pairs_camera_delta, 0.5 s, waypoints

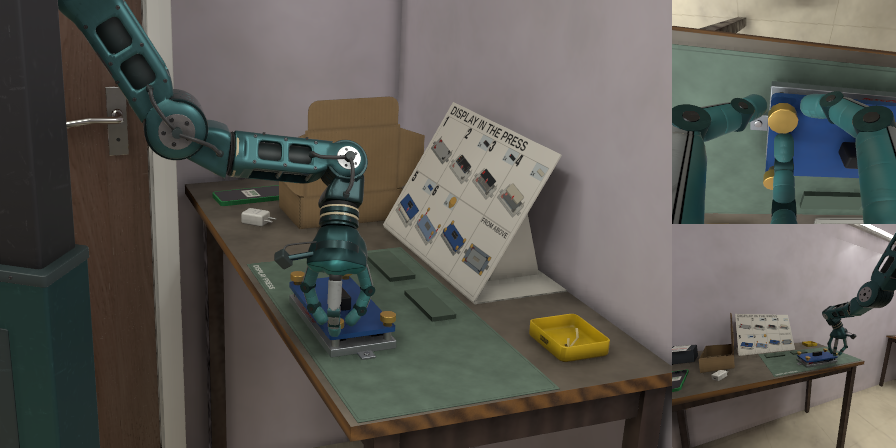R 0 150 1570, -2 92 38, 7 -38 92, 33, tips 0 -25 152, 21 12 153, -22 13 152. Base. Camera 731, 2 -94 -34

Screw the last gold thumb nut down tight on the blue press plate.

position x=+0 y=+0 z=+0 rotation rx=+1.5 ry=-63.5 rz=-23.5 grip=+1 thumb thumb_x=+0 thumb_y=+1 thumb_z=+0 index index_x=+0 index_y=+0 index_z=+0 middle middle_x=+1 middle_y=-1 middle_z=+0
